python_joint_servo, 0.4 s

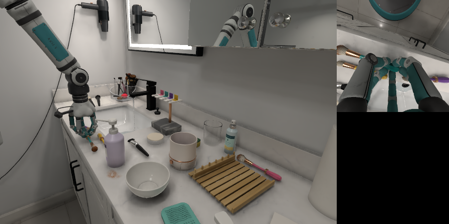R joints 25 21 128 2 30 -45, 435 -172 36, 2 1 -100, 95 31 2, 24, tips 0 -22 145, 13 -6 145, 14 18 144, -10 11 146, -19 -5 145. Torso joints 700. Base. Camera -173 -737 415, 90 27 -34, 29 -96 2
arm.servo_j([0.440, 0.366, 2.227, 0.029, 0.531, -0.781])
arm.gripper.move(0.024)
arm.move_thumb(0.000, -0.022, 0.145)
arm.move_index(0.013, -0.006, 0.145)
arm.move_middle(0.014, 0.018, 0.144)
arm.move_ring(-0.010, 0.011, 0.146)
arm.move_little(-0.019, -0.005, 0.145)
torso.move(0.700)
base.move(0.000, 0.000, 0.000)

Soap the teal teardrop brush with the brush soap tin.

arm.servo_j([0.411, 0.381, 2.076, 0.355, 0.634, -1.305])
arm.gripper.move(0.009)
arm.move_thumb(0.000, -0.011, 0.140)
arm.move_index(0.000, 0.006, 0.136)
arm.move_middle(0.004, 0.007, 0.137)
arm.move_ring(0.007, -0.001, 0.134)
arm.move_little(-0.006, -0.012, 0.139)
